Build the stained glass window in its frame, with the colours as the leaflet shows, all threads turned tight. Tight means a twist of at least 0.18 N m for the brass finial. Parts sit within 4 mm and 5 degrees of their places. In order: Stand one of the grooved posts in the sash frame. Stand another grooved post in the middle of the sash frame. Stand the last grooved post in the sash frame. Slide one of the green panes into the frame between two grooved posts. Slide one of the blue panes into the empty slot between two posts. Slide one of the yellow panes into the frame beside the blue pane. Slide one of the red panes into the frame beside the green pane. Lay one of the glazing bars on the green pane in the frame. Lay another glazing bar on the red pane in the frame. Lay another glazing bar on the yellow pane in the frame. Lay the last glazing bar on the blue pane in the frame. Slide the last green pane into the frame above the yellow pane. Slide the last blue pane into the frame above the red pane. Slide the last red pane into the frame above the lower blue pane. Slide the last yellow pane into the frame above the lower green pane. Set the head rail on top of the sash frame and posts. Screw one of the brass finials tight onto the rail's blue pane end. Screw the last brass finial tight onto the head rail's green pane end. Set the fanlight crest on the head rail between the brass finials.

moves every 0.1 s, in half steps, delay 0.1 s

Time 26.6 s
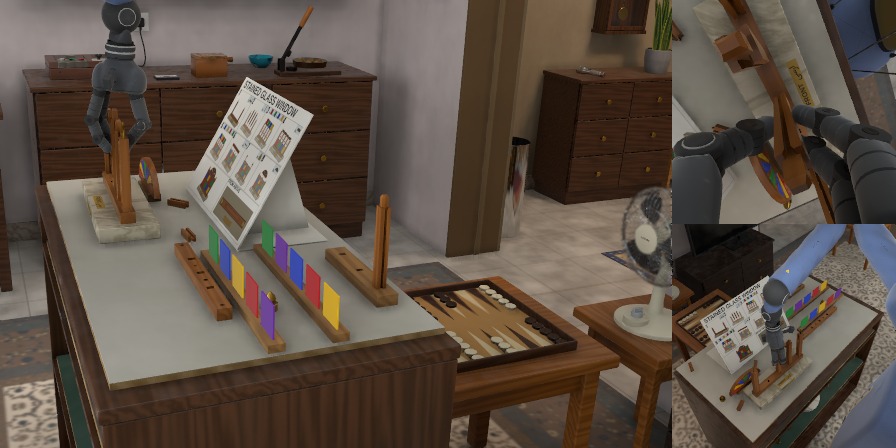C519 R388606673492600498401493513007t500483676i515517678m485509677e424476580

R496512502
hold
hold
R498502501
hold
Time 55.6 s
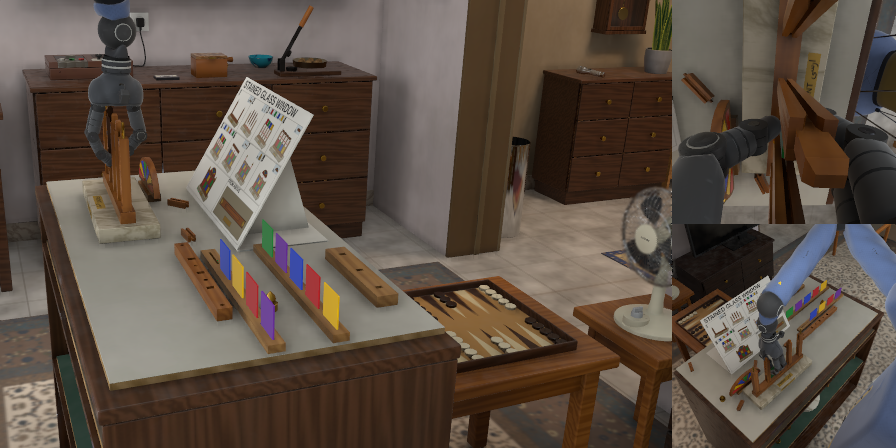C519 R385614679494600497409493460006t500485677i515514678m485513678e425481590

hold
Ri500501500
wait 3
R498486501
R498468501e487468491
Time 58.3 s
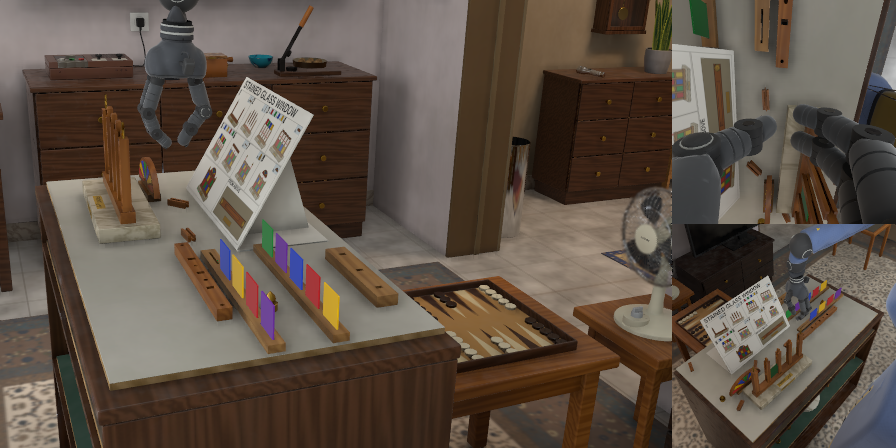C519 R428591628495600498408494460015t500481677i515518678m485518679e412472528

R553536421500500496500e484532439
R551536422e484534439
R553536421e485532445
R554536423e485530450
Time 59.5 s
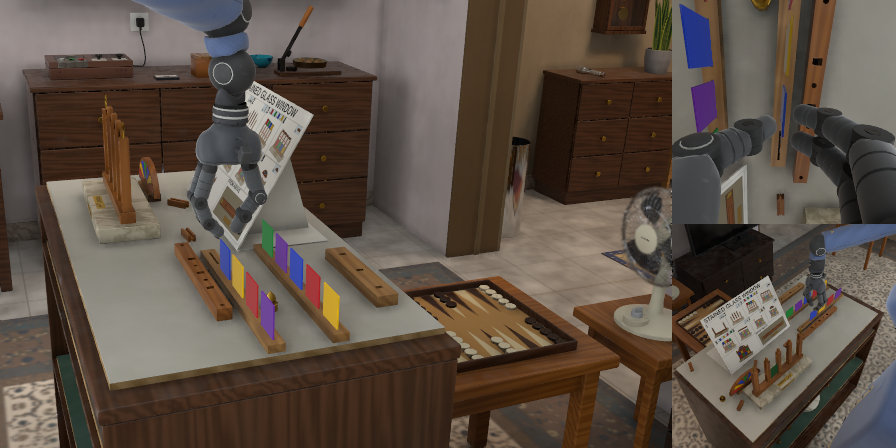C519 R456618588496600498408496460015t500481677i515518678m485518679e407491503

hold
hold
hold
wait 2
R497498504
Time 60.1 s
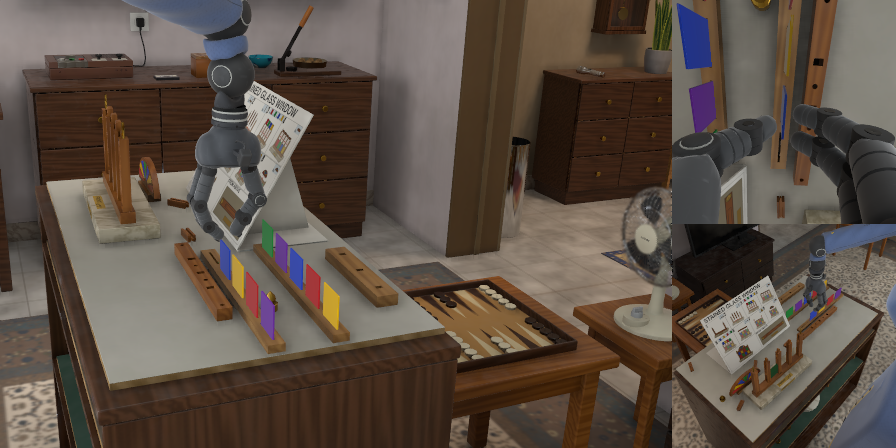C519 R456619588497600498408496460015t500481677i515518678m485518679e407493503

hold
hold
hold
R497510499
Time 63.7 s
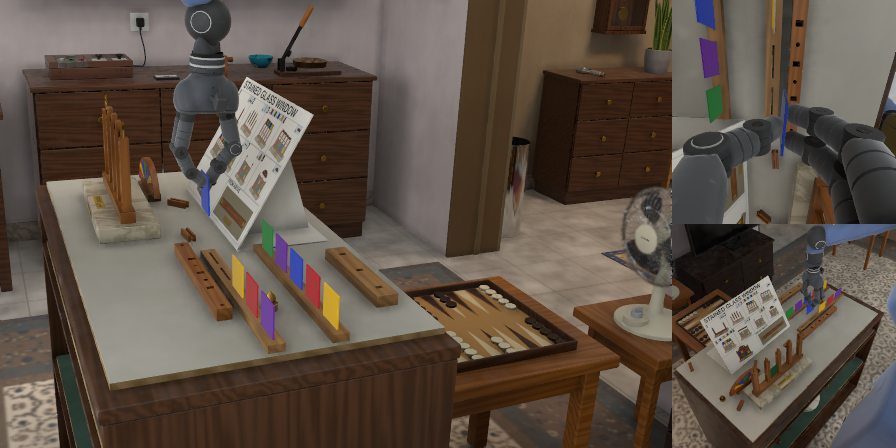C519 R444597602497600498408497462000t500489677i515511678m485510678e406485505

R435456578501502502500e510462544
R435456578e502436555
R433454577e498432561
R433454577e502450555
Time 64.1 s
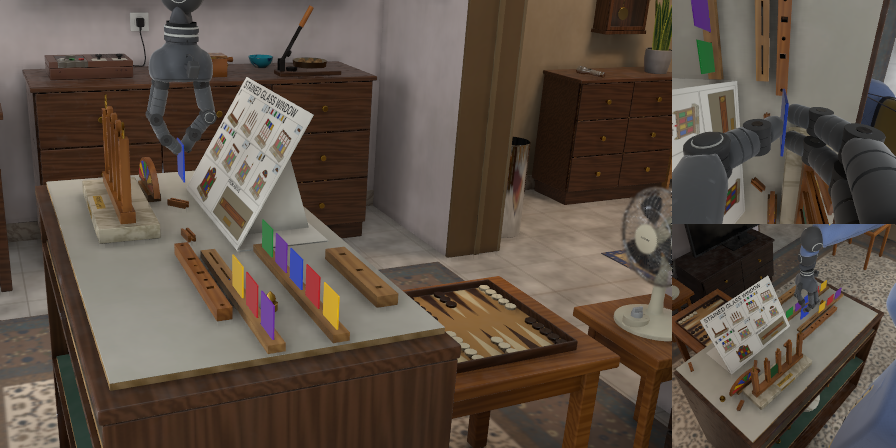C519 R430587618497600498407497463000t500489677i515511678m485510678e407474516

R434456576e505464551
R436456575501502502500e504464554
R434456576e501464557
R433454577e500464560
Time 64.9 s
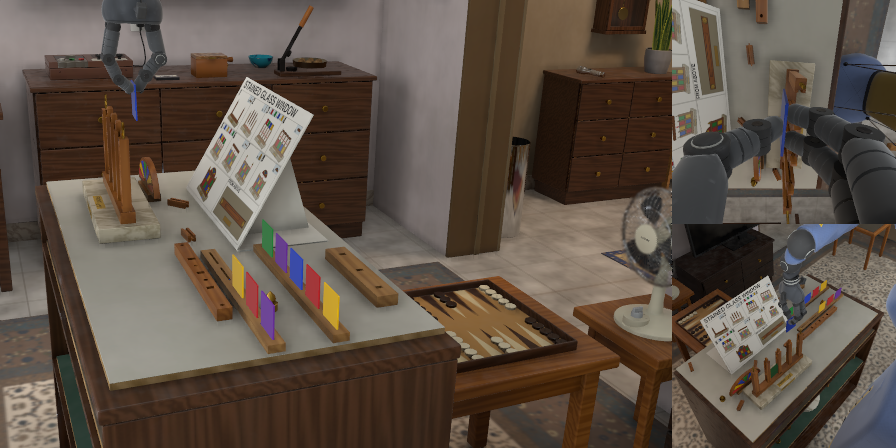C519 R402568651497600498407496463000t500489677i515511678m485510678e408454544

R445486564e502484559
R455516550
R475532530
R490532511
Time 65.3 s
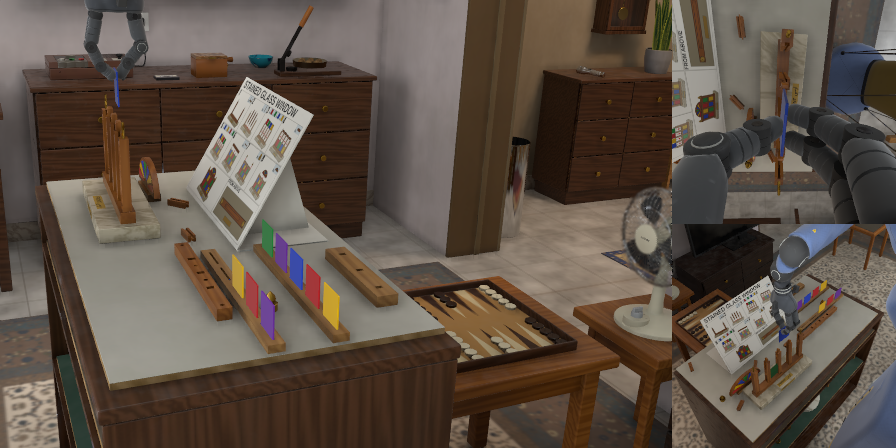C519 R392566663497600498407496464000t500489677i515511678m485510678e408450559

R496518502
R496506500
hold
hold
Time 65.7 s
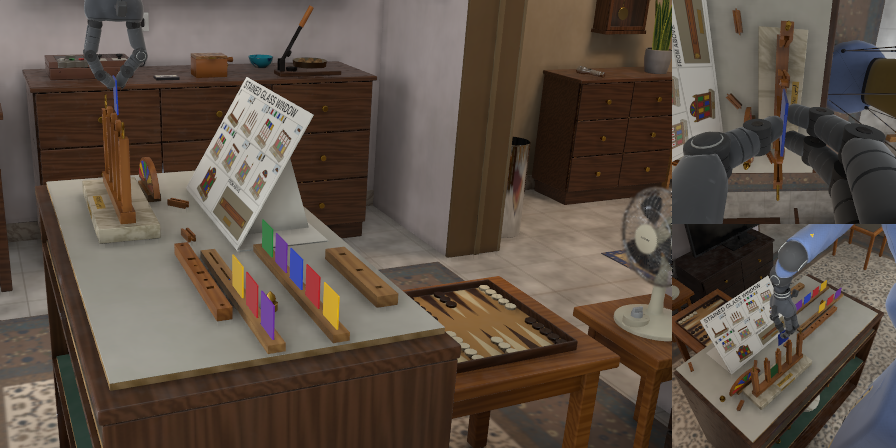C519 R391570664496600498407496464000t500489677i515511678m485510678e410453561

hold
hold
hold
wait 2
R497508499500496500500
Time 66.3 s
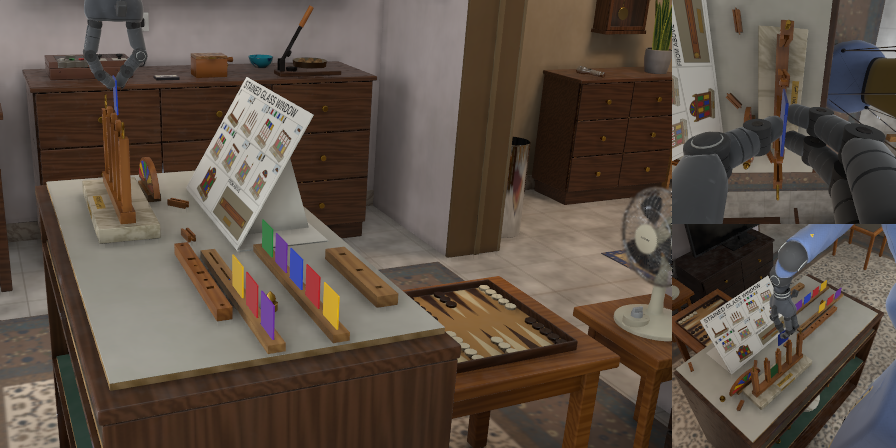C519 R391570664496600499407496464000t500489677i515511678m485510678e410453560

R497516499498494501500
R497520499
R496522502500498500500
R496520502
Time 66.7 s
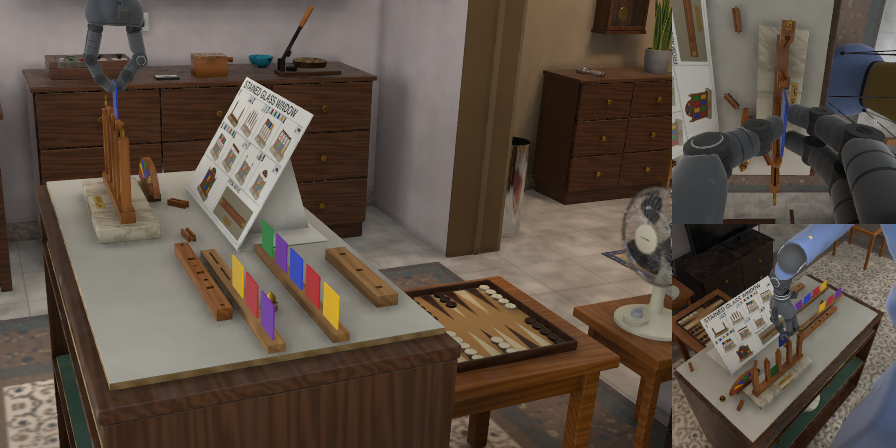C519 R391572663495600498408495462000t500489677i515511678m485510678e411454561

R498518501
R496518500
R496520500e504506498
R496524502e504508500
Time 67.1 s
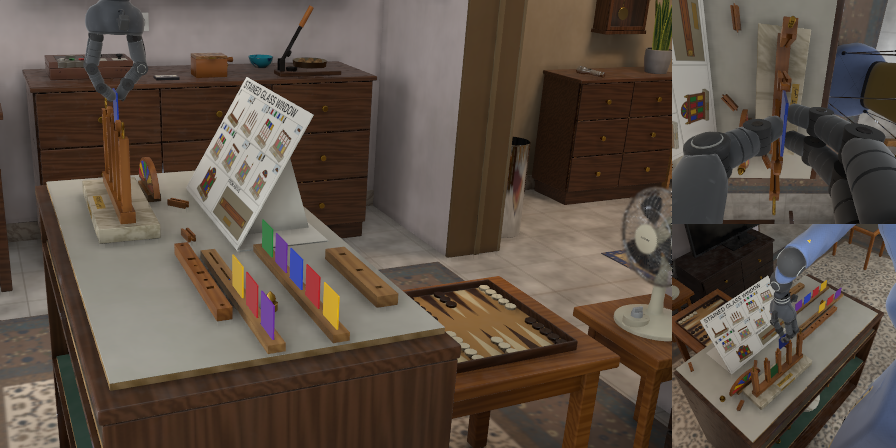C519 R391576663495600498408495461000t500489677i515511678m485510678e413457562

R496528502e507512501
R498534501
R498538501
R496546502
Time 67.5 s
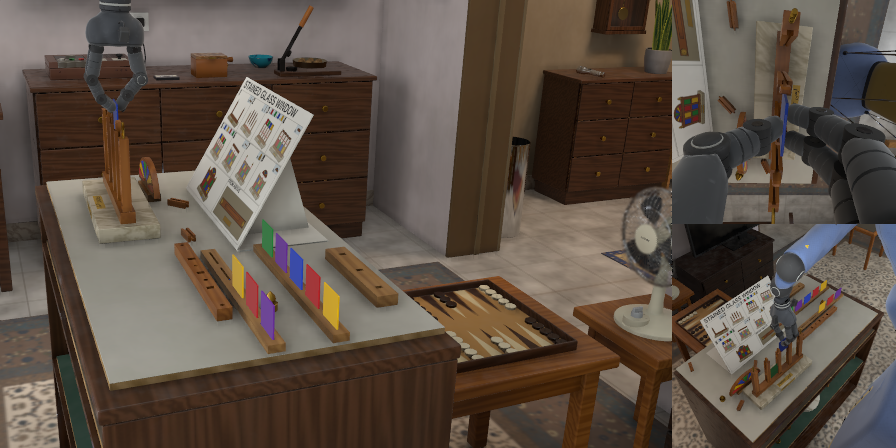C519 R391583663495600498408495461000t500489677i515511678m485510678e415459564

R496552502
R496554502
R496554502e515528508
R498554501e513526509
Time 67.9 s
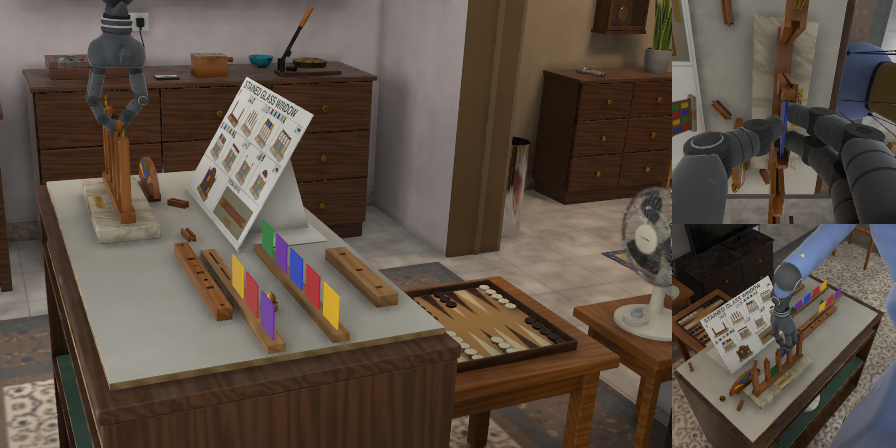C519 R391593663495600498408495461000t500489677i515511678m485510678e419467567

R497554499
R498554501
R498552501
R496542502
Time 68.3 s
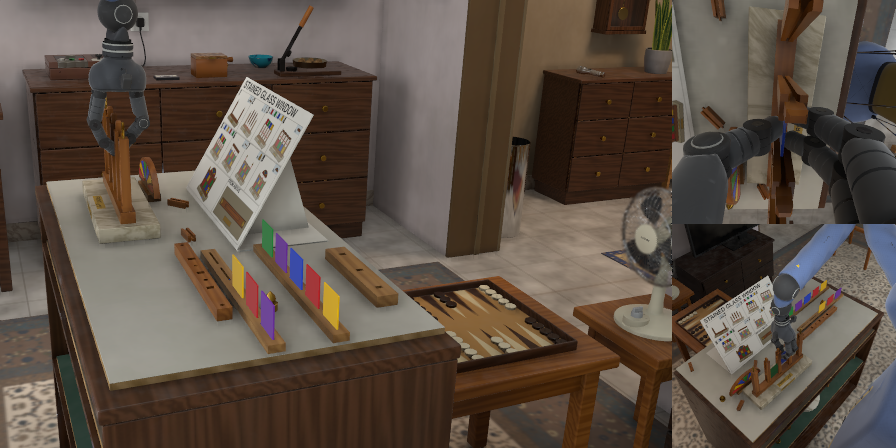C519 R391605663495600498408495461000t500489677i515511678m485510678e422474570

R496532502
R496524500
R497518499e502506499
R498510501
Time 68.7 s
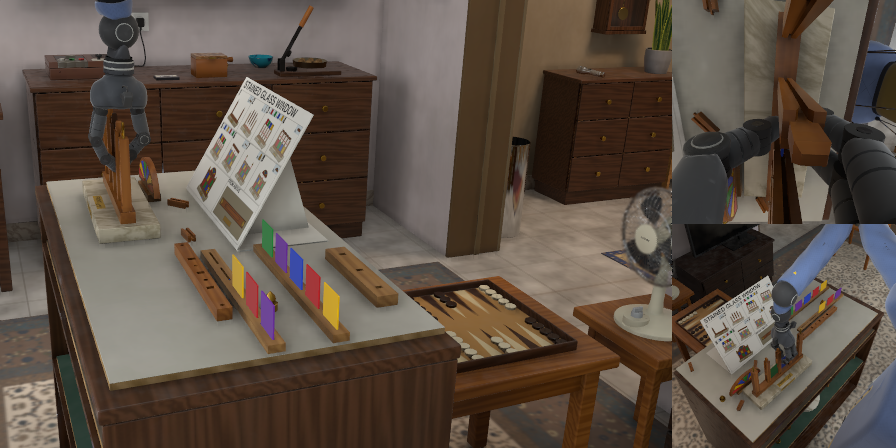C519 R391613663495600498408495461000t500489677i515511678m485510678e425479572

hold
R496504502500498500500
hold
hold
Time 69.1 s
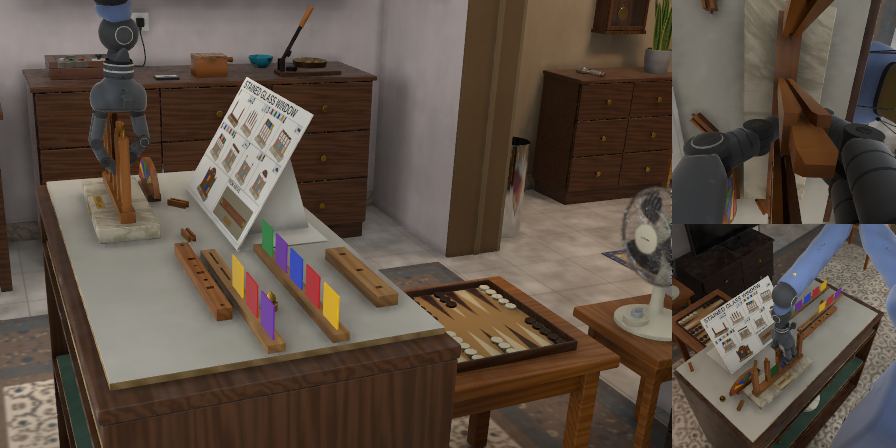C519 R391614663495600498408495461000t500489677i515511678m485509678e425479573

Rt500506497i500496499m500495498
Rt500502499i500499499m500498499
Rt500499500i500501500m500501500
Rt500498500i500502500m500502500
Rt500497500i500503500m500503500
Rt500496500i500504500m500504500
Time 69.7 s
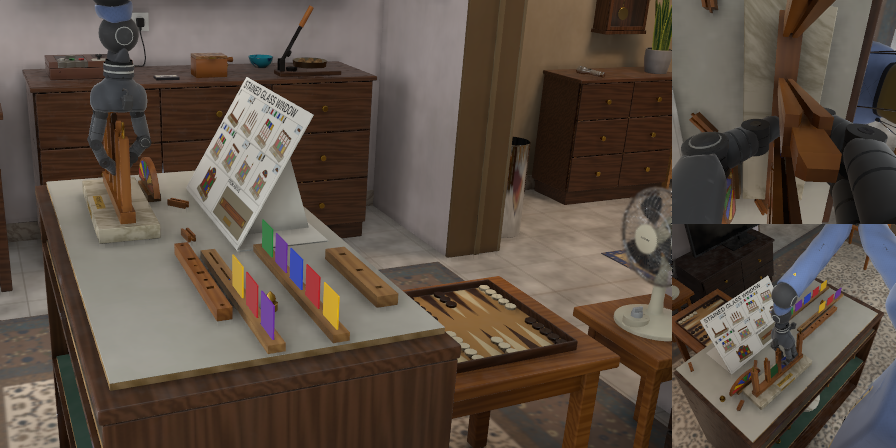C519 R391614663495600498408495460002t500487677i515513678m485511678e425479573

Rt500494500i500505500m500506500
Ri500503500
hold
Rm500501500
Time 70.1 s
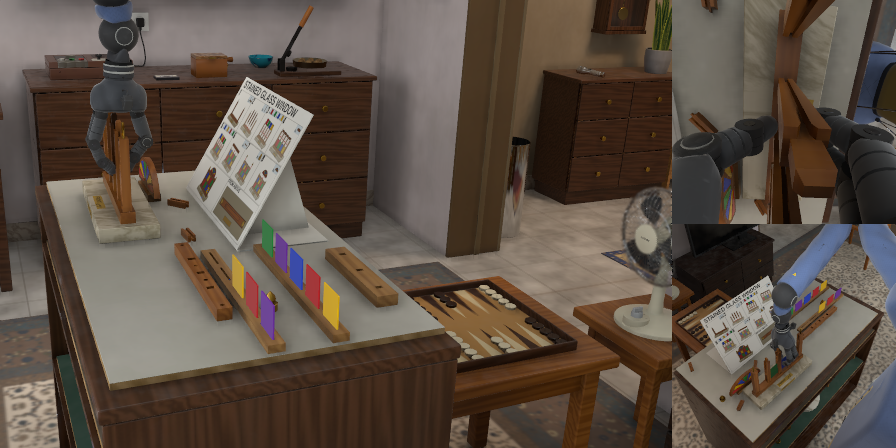C519 R391614663495600498408495460013t500482677i515517678m485517678e425479573

hold
hold
R498486501
R498468501
R496446500
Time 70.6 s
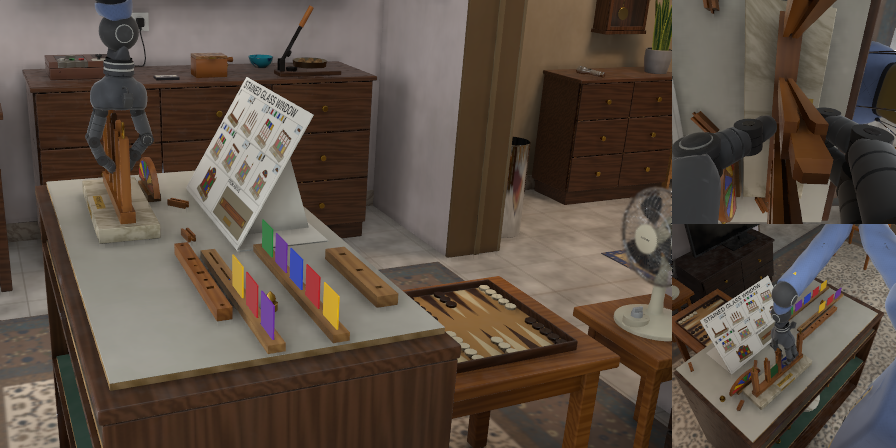C519 R391612663495600498408495460014t500481677i515517678m485517678e425478572

R496428500e476450474
R498410501e470438470
R500402500i500501500e467438465
R514404493e467444454
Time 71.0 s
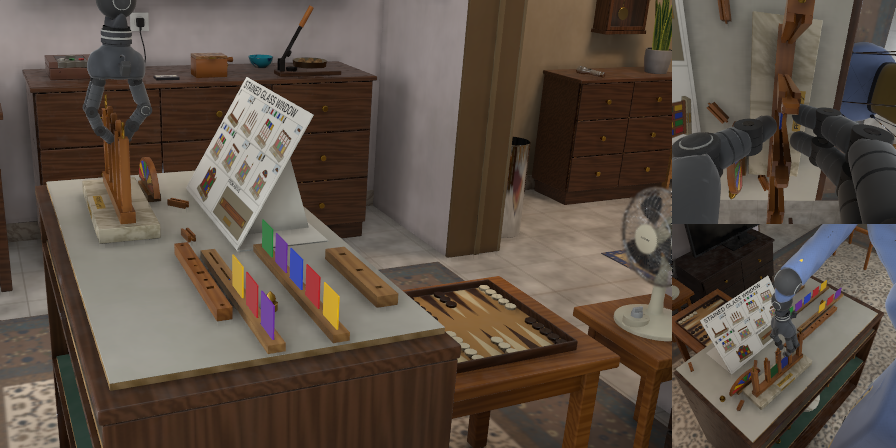C519 R391595663496600499408495460014t500481677i515517678m485517678e420468568

R531412481e467454445
R548428466m500501500e470466432
R561446451e474480428
R565478437e483500424
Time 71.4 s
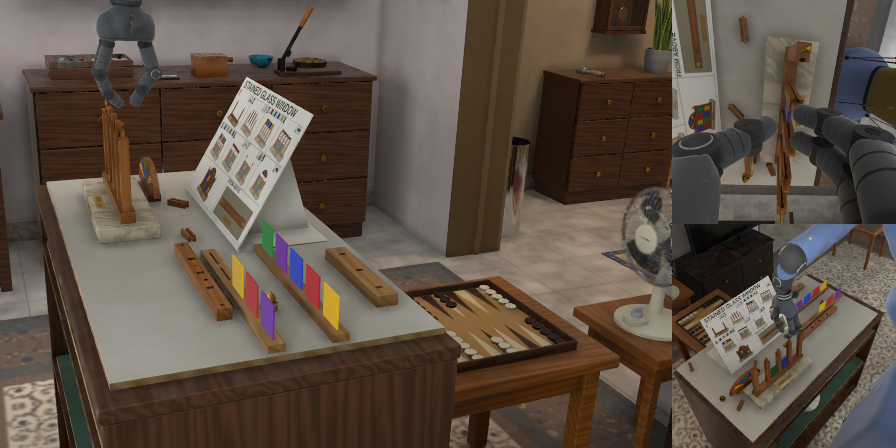C519 R400577657495600499408495460014t500481677i515518678m485518678e413458556

R563506428e489516423
R557528424499502498500e495528425
R552538424e496532427
R551542422e494534432
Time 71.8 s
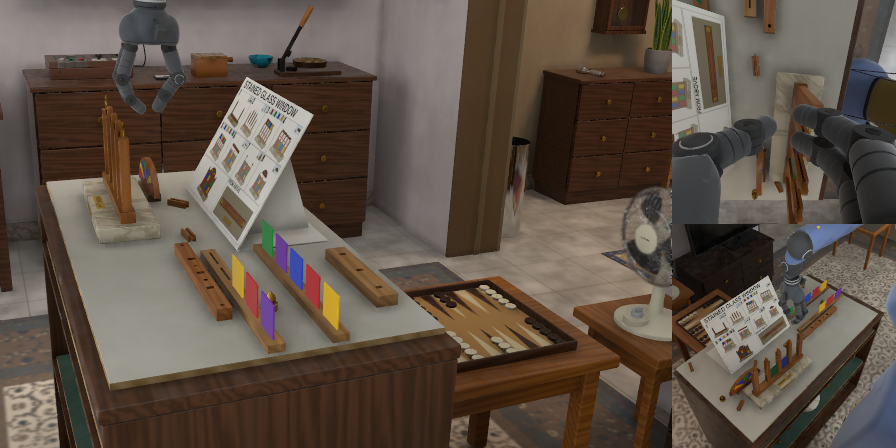C519 R414578641495600499408495461015t500481677i515518678m485518678e410461539

R551542422e492536433
R551542422e490536434
R551542422e489536436
R552542424e488536439
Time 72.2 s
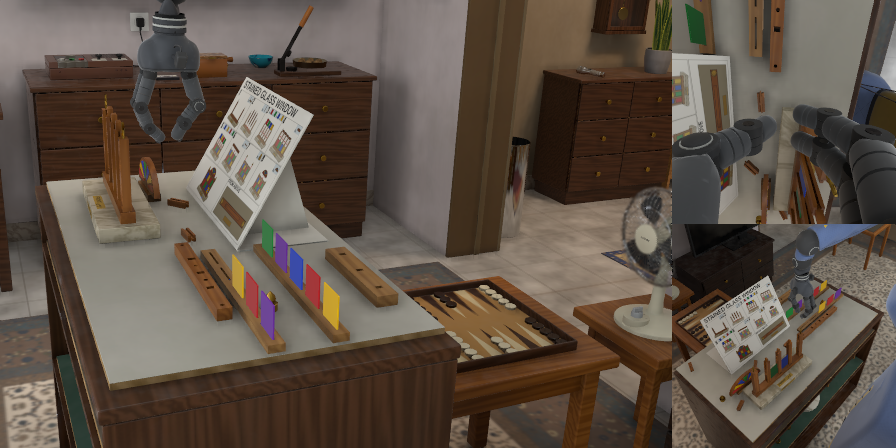C519 R426587624495600499408495461015t500481677i515518678m485518678e409469524

R552540424e486534443
R551540422e485534445
R551540422e486534447
R552540424e485534451
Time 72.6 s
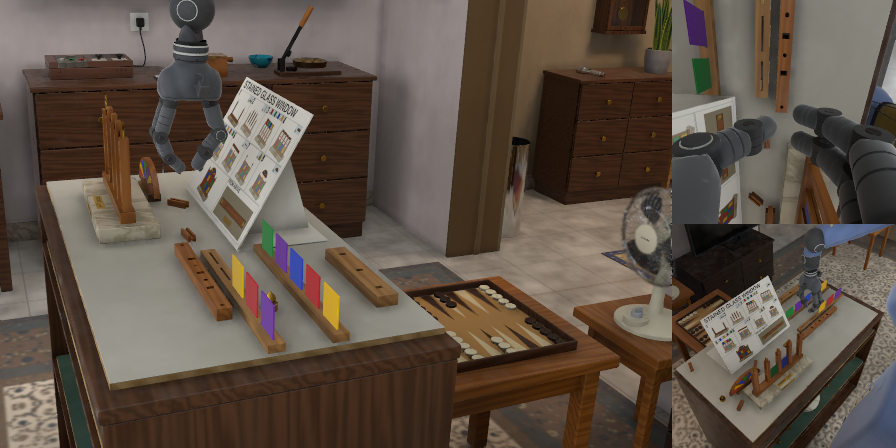C519 R438596606495600499408495461015t500481677i515518678m485518678e406477511

R552540424e485534454
R551542422e484530459
R551540422
R551540422
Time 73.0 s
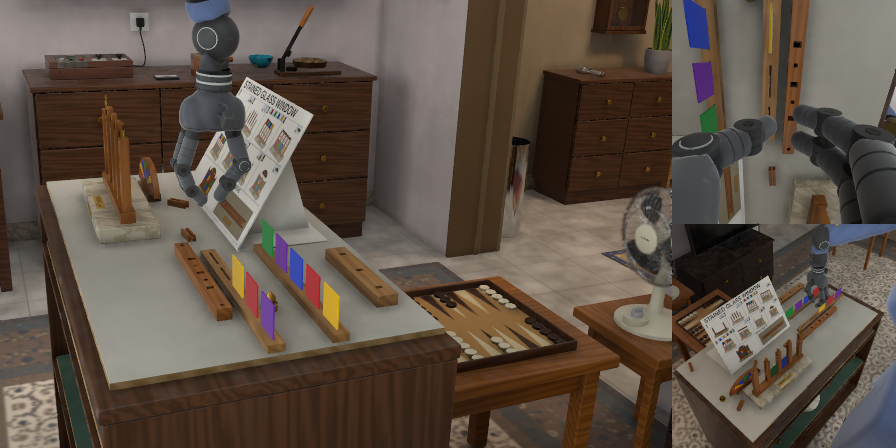C519 R450605589495600499408495461015t500481677i515518678m485518678e403484501

R550540425
R546538434e490522474
R537536447
R520532468e500530487
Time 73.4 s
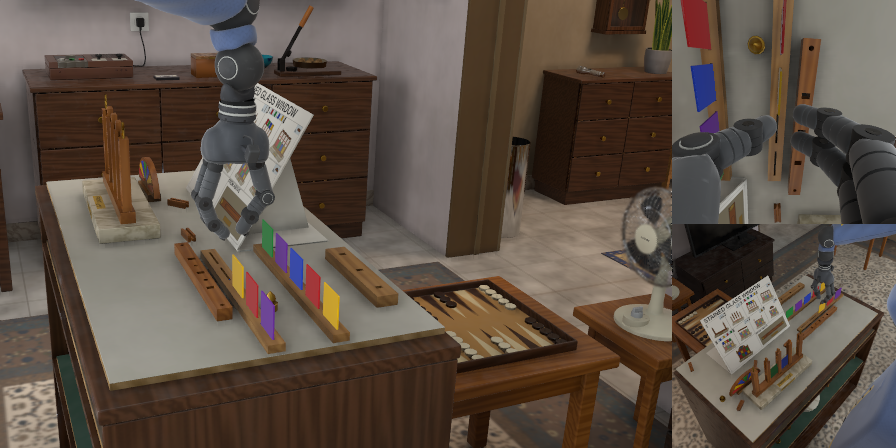C519 R461614573495600499408495461015t500481677i515518678m485518678e400491495

R507526488e502540486
R501516497e502528490
hold
hold
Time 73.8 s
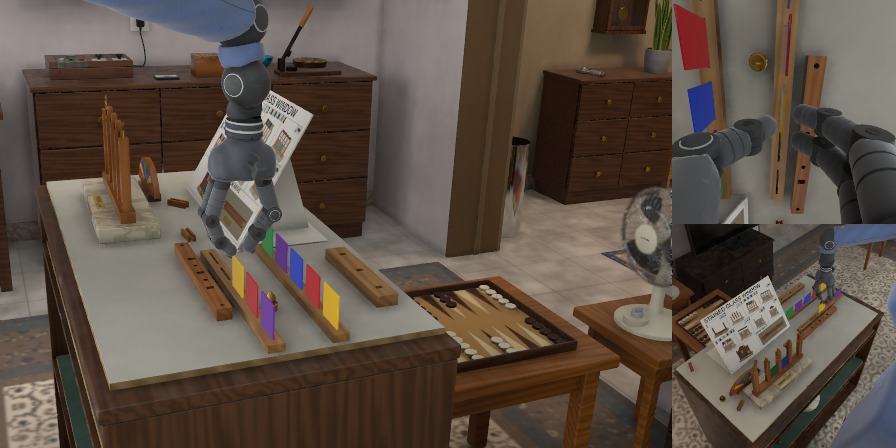C519 R464619570496600499408496461015t500481677i515518678m485518678e400497492

hold
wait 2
R498498501
hold
hold
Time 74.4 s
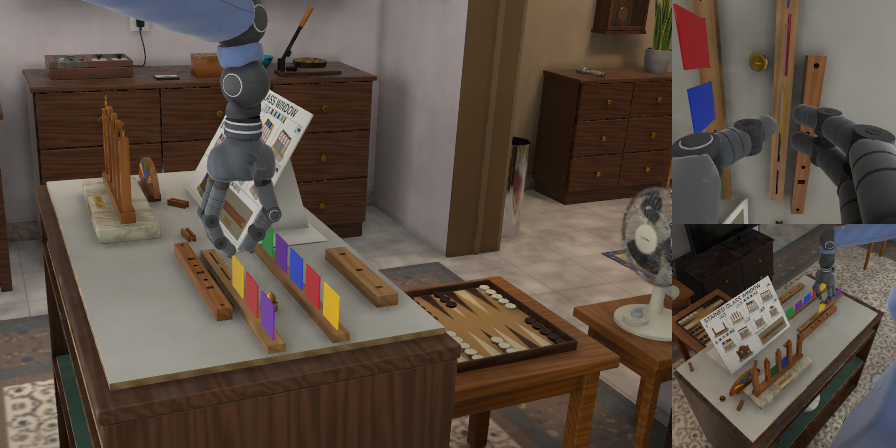C519 R463619570496600498408496461015t500481677i515518678m485518678e400497492

hold
R498510501
R498520501
R498528501
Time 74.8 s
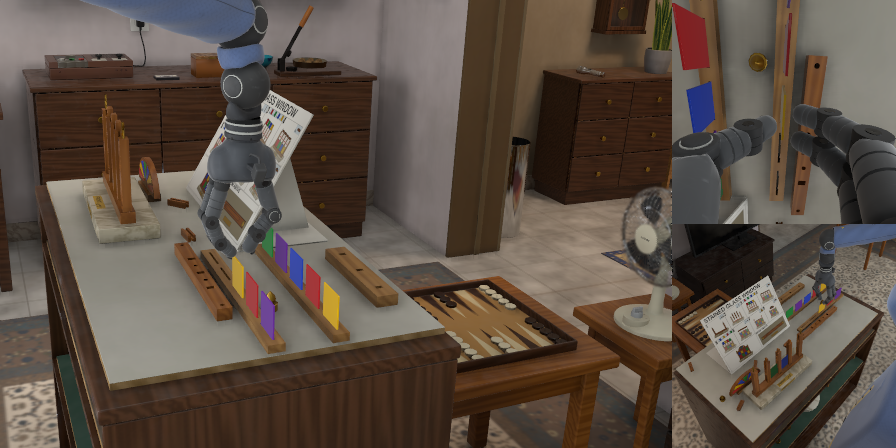C519 R464620570496600498408496461015t500481677i515518678m485518678e401497492

R499532503
R496530502
R496522502
hold
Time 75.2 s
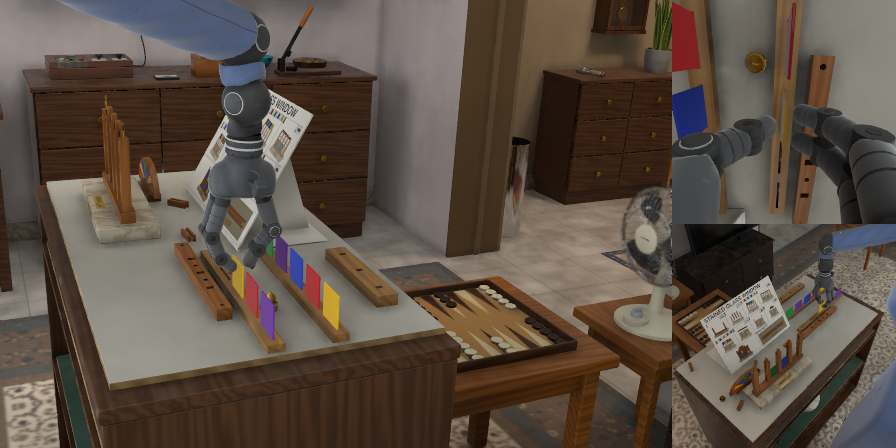C519 R464626570496600498408496461015t500481677i515518678m485518678e402500493

hold
Rt500504500i500496500m500495499
Rt500505500m500494499
Rt500505500i500496500m500494500
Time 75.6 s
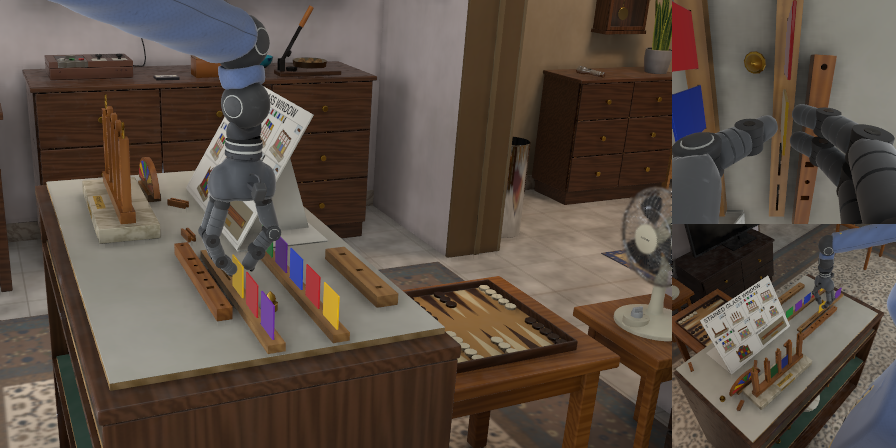C519 R464627570496600498408496461011t500483677i515516678m485516678e402501493

Rt500505500i500496500m500495500
Rt500505500i500496500m500496500
Rt500505500i500496500m500495500
Rt500499500i500495500m500499500
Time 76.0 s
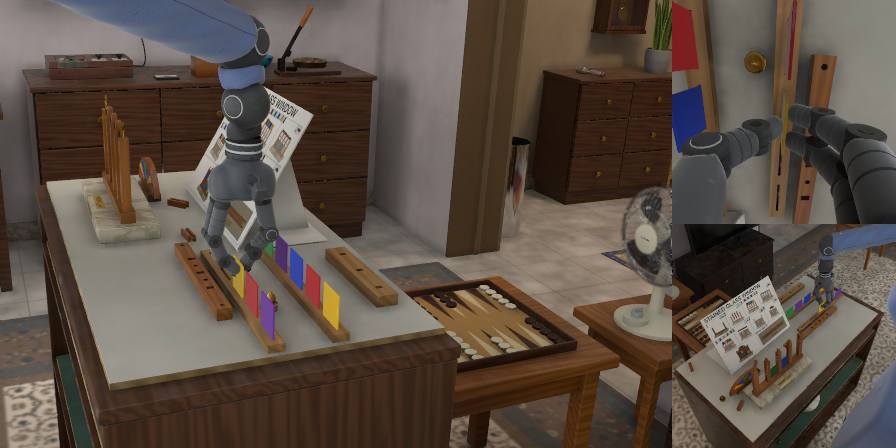C519 R464627570496600498408496461001t500488677i515512678m485511678e402501493

Rt500502499i500499499m500498499
Rt500506497i500497498m500496498
Rt500510496i500496498m500494497
hold
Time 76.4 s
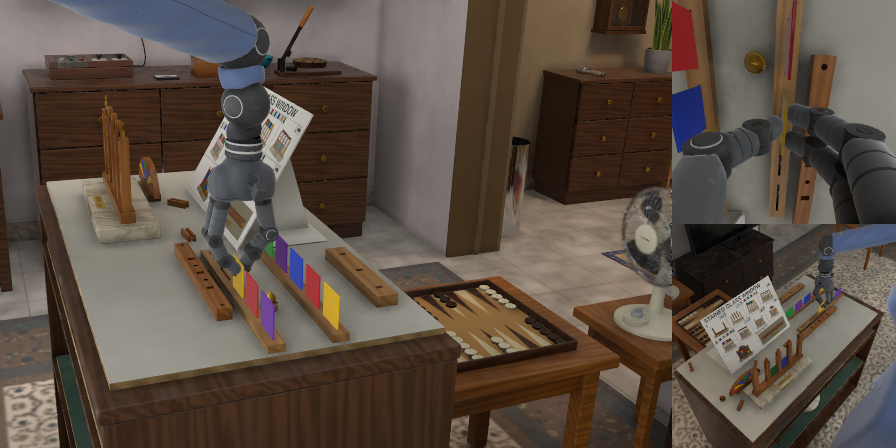C519 R464627570496600498408496461000t500489677i515511678m485510678e402501493

Ri500495498
Rt500507497
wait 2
R498484501
R496466502
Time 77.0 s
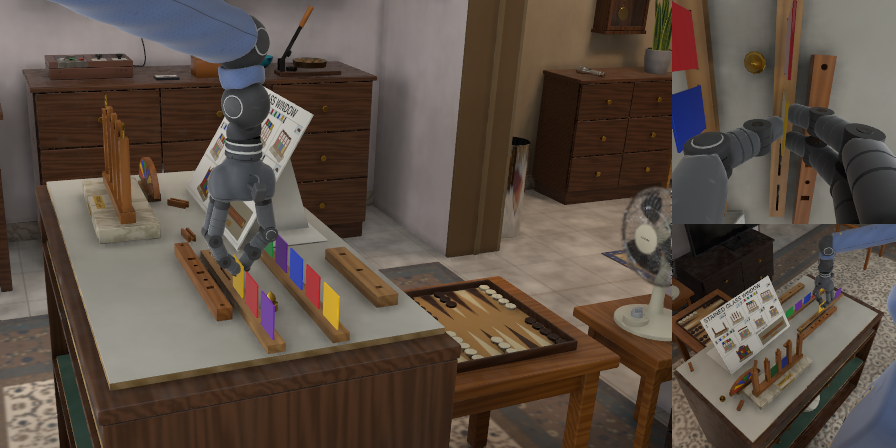C519 R464627570496600498408496461000t500490676i515511678m485510678e402501493

R491444509e489474496
R483428519e488466499
R465426539e494466505
R450434557e499468512
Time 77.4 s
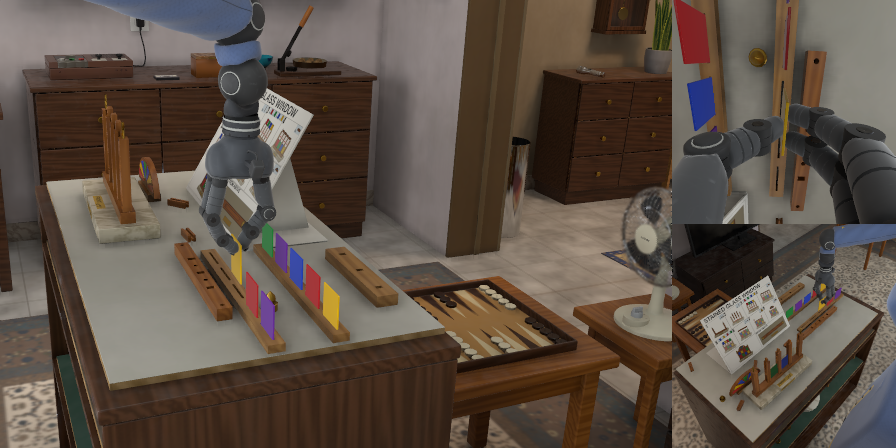C519 R462616572497600499408497461000t500490676i515511678m485510678e400496492

R442442568e505468520
R439448572498502501500e508468525
R438450574e509466529
R436452575e510468531
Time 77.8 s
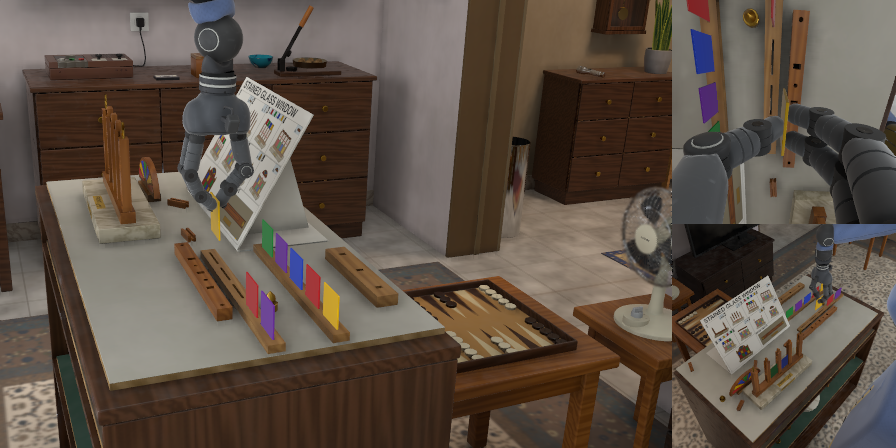C519 R451602585497600498408497462000t500490676i515511678m485510678e400488496

R436450575501500502500e511468532
R436450575e510466535
R436450575e505444547
R436450575e498430552
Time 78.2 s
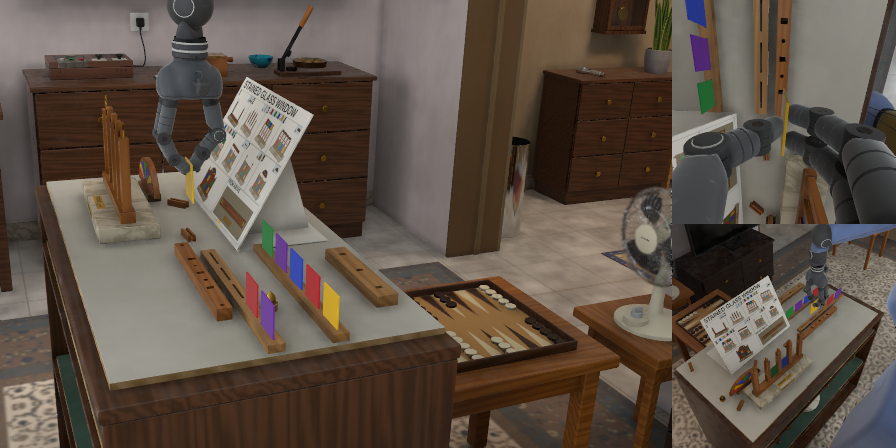C519 R437592601497600498408497462000t500490676i515511678m485510678e403480504

R436450575501502502500e500440551
R436450575e503454547
R438450574e504460549
R436450575e505462551
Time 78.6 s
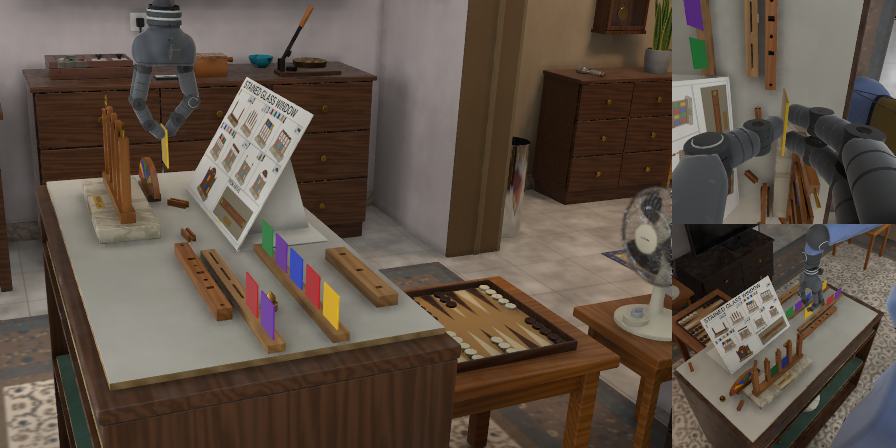C519 R423581617497600498407497463000t500490676i515511678m485510678e403467516

R434450576e503462552
R437450577e500460555
R437452577501502502500e498460556
R438456574e498462556
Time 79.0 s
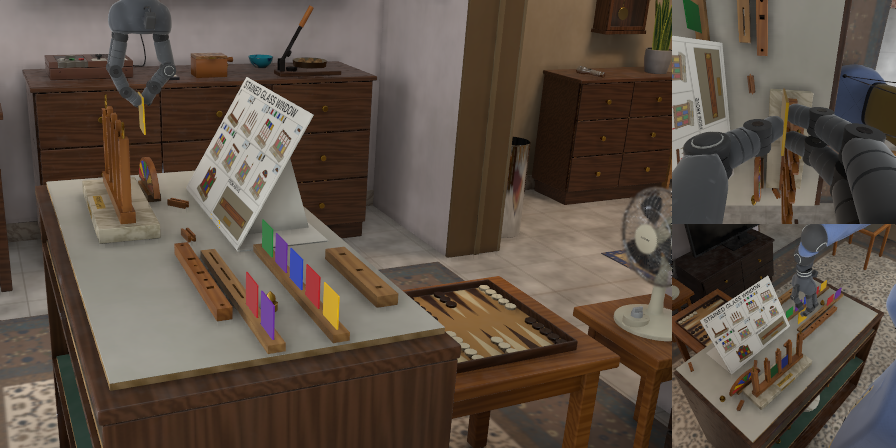C519 R410570633497600498407497463000t500490676i515511678m485510678e404457529

R445482564e505478551
R456512552e513498545
R475528530e517512525
R490530511e514516506
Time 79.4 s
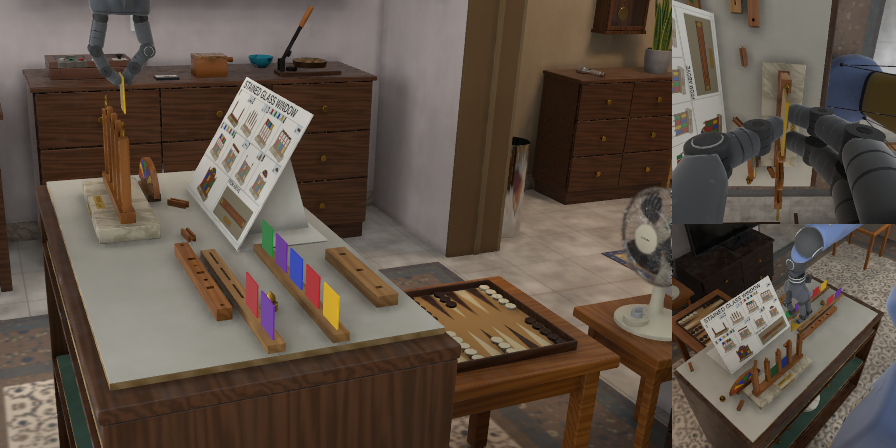C519 R399565647497600498407497464000t500490676i515511678m485510678e405451542

R495520504
hold
R496500502
hold
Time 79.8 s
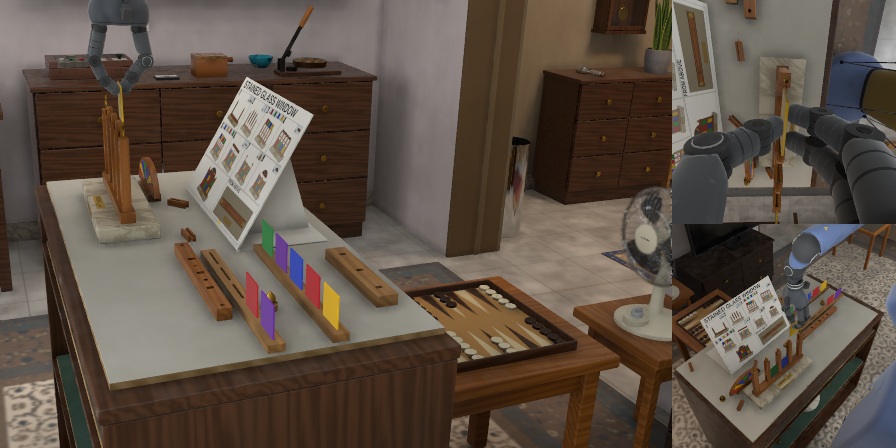C519 R398570648496600498407496464000t500490676i515511678m485510678e407453544

R496502502
R497508499499498503500
R496516497499496503500
R497520499
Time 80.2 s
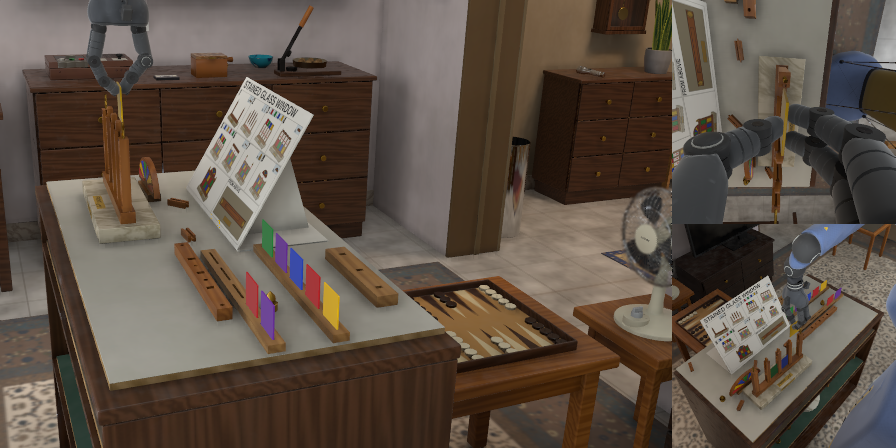C519 R397570648496600498407495463000t500490676i515511678m485510678e407454544

R496520502
R495520504
R495518504
R495518504
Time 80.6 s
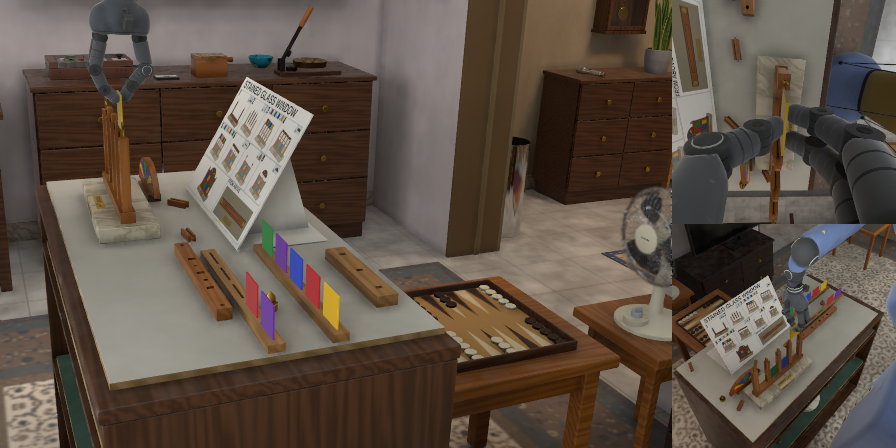C519 R397574648495600498408495462000t500490676i515511678m485510678e409456545

R496520502
R498524501
R497528499e504510500
R497534499
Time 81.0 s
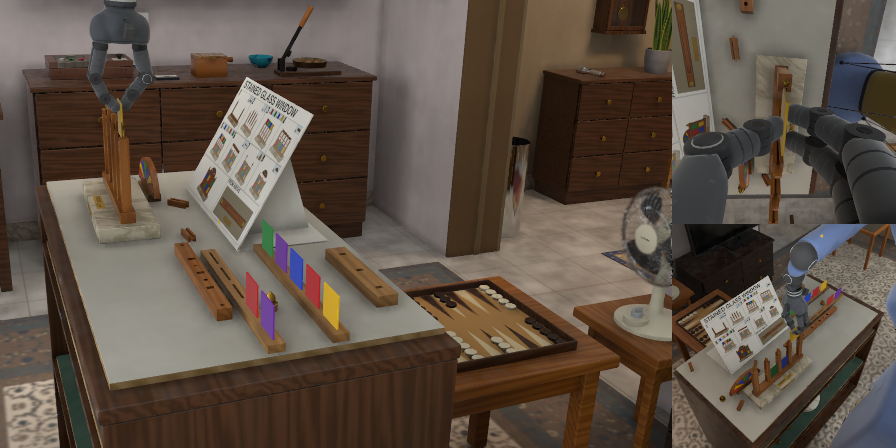C519 R397579648495600498408495462000t500490676i515511678m485510678e411459546

R497538499
R497546499
R498550501
R498554501e516526510
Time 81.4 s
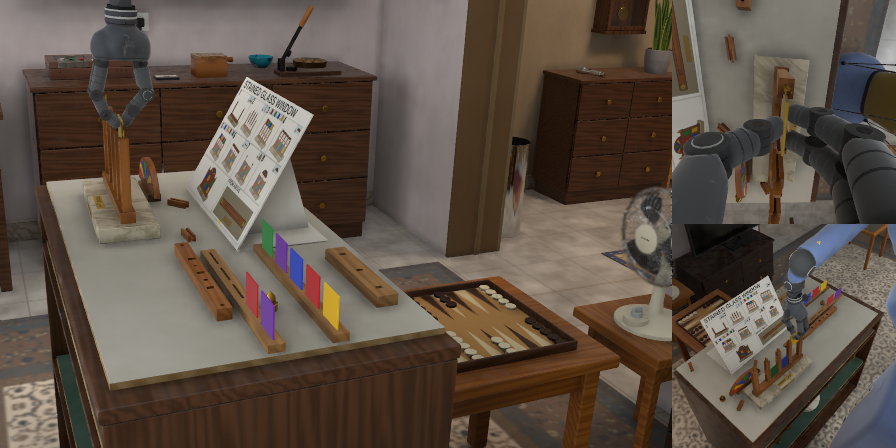C519 R397587648495600498408494462000t500490676i515511678m485510678e414463548

R498554501
R498554501
R497556499500498500500
R498554501
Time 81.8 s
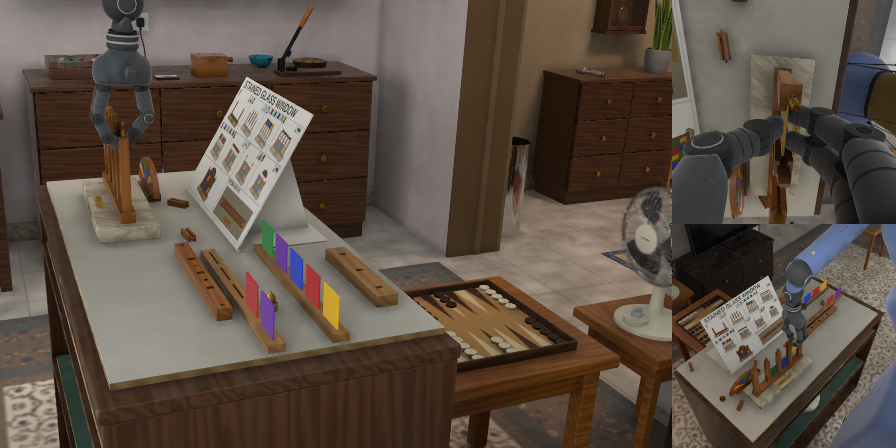C519 R397599648495600498408494462000t500490676i515511678m485510678e418470551

R498552501
R497542499e509522505
R497532499501500497500
R496524502
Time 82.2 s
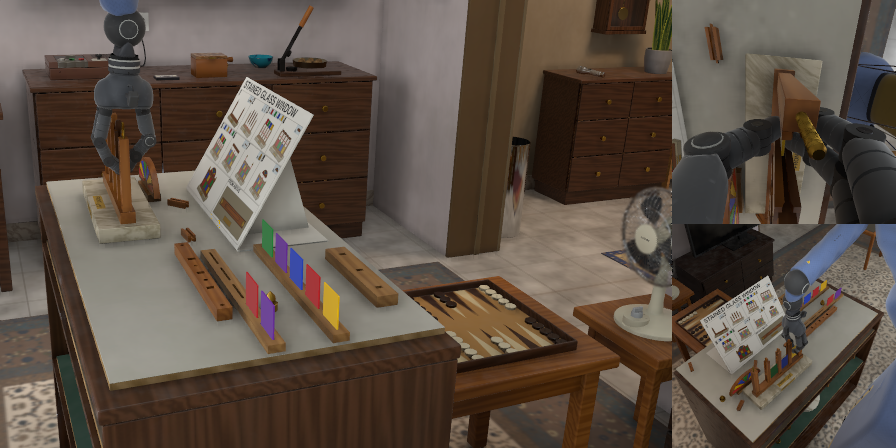C519 R397610648494600498408494462000t500490676i515511678m485510678e422477554

R498518501
R498510501t500506497m500495498
hold
Ri500494498
